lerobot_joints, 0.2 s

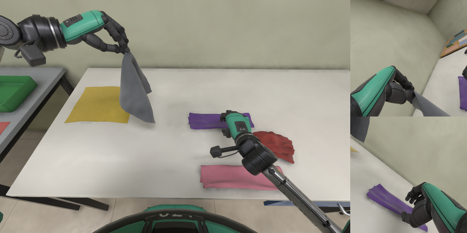R joints -18 38 -18 131 -23 -44 55, 428 -192 883, 49 1 -87, 87 1 49, 30, tips 15 24 124, 21 69 125, 4 69 125, -13 70 122, -28 71 109. L joints 34 60 -18 116 102 -42 -28, 502 142 1157, 37 -53 -76, -44 62 -65, 0, tips 12 -40 124, 21 -48 125, 5 -51 125, -12 -47 122, -27 -49 109. Torso joints 311. Base. Head 0 49. Camera 104 0 1359, 61 0 -79, 0 -100 0
{"right_j1.pos": -17.7, "right_j2.pos": 38.2, "right_j3.pos": -18.1, "right_j4.pos": 130.5, "right_j5.pos": -23.0, "right_j6.pos": -44.3, "right_j7.pos": 55.5, "right_grip.pos": 31, "right_thumb_x.pos": 15.2, "right_thumb_y.pos": 24.3, "right_thumb_z.pos": 124.1, "right_index_x.pos": 21.1, "right_index_y.pos": 69.1, "right_index_z.pos": 125.2, "right_middle_x.pos": 3.8, "right_middle_y.pos": 69.4, "right_middle_z.pos": 125.2, "right_ring_x.pos": -12.7, "right_ring_y.pos": 69.9, "right_ring_z.pos": 122.0, "right_little_x.pos": -27.8, "right_little_y.pos": 71.5, "right_little_z.pos": 109.1, "left_j1.pos": 33.6, "left_j2.pos": 59.6, "left_j3.pos": -18.1, "left_j4.pos": 116.0, "left_j5.pos": 101.7, "left_j6.pos": -41.7, "left_j7.pos": -27.8, "left_grip.pos": 0, "left_thumb_x.pos": 11.9, "left_thumb_y.pos": -40.4, "left_thumb_z.pos": 123.9, "left_index_x.pos": 21.3, "left_index_y.pos": -48.0, "left_index_z.pos": 124.9, "left_middle_x.pos": 4.7, "left_middle_y.pos": -50.6, "left_middle_z.pos": 125.0, "left_ring_x.pos": -12.2, "left_ring_y.pos": -47.0, "left_ring_z.pos": 121.8, "left_little_x.pos": -27.4, "left_little_y.pos": -49.1, "left_little_z.pos": 109.4, "t1.pos": 310.5, "forward.pos": 0.0, "left.pos": 0.0, "turn_left.pos": 0.0, "pan.pos": 0.1, "tilt.pos": 48.7}

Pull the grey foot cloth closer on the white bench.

{"right_j1.pos": -17.7, "right_j2.pos": 38.2, "right_j3.pos": -18.1, "right_j4.pos": 130.5, "right_j5.pos": -23.0, "right_j6.pos": -44.3, "right_j7.pos": 55.5, "right_grip.pos": 31, "right_thumb_x.pos": 15.1, "right_thumb_y.pos": 24.4, "right_thumb_z.pos": 124.1, "right_index_x.pos": 20.8, "right_index_y.pos": 69.1, "right_index_z.pos": 124.9, "right_middle_x.pos": 3.8, "right_middle_y.pos": 69.3, "right_middle_z.pos": 125.3, "right_ring_x.pos": -12.8, "right_ring_y.pos": 69.9, "right_ring_z.pos": 122.0, "right_little_x.pos": -27.8, "right_little_y.pos": 71.6, "right_little_z.pos": 109.1, "left_j1.pos": 33.6, "left_j2.pos": 59.6, "left_j3.pos": -18.1, "left_j4.pos": 116.0, "left_j5.pos": 101.7, "left_j6.pos": -41.7, "left_j7.pos": -27.8, "left_grip.pos": 0, "left_thumb_x.pos": 20.0, "left_thumb_y.pos": -78.6, "left_thumb_z.pos": 102.1, "left_index_x.pos": 18.3, "left_index_y.pos": -28.2, "left_index_z.pos": 114.1, "left_middle_x.pos": 5.1, "left_middle_y.pos": -39.9, "left_middle_z.pos": 119.3, "left_ring_x.pos": -12.2, "left_ring_y.pos": -47.2, "left_ring_z.pos": 121.8, "left_little_x.pos": -27.4, "left_little_y.pos": -49.0, "left_little_z.pos": 109.4, "t1.pos": 310.5, "forward.pos": 0.1, "left.pos": -0.2, "turn_left.pos": 0.0, "pan.pos": 0.1, "tilt.pos": 48.7}
